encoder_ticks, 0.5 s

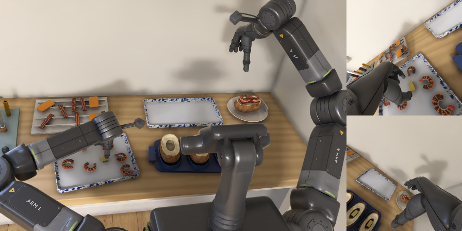R joints 133 31 -74 69 -98 103 -143, 560 -201 1227, 0 0 -100, 100 0 0, 96, tips 15 -12 123, 21 106 124, 4 106 125, -13 107 122, -28 104 102. L joints 109 55 -91 120 62 -84 76, 510 221 914, 0 0 -100, -98 -18 0, 25, tips 15 -19 124, 15 -75 125, 6 -44 74, -10 -40 66, -21 -39 59. Torso joints 186. Base. Camera -291 246 1732, 74 -23 -63, -20 -97 11
3560,2406,1210,2838,935,3217,418,96,15,-12,123,21,106,124,4,106,125,-13,107,122,-28,104,102,3283,2678,1013,3414,2751,1094,2918,25,15,-19,124,15,-75,125,6,-44,74,-10,-40,66,-21,-39,59,186,0,0,2048

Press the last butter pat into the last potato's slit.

3560,2406,1210,2839,935,3217,418,96,15,-12,123,21,106,124,4,106,125,-13,107,122,-28,104,102,3237,2684,995,3422,2700,1125,2933,26,15,-19,124,15,-74,125,6,-43,74,-10,-41,66,-21,-39,59,186,0,0,2048
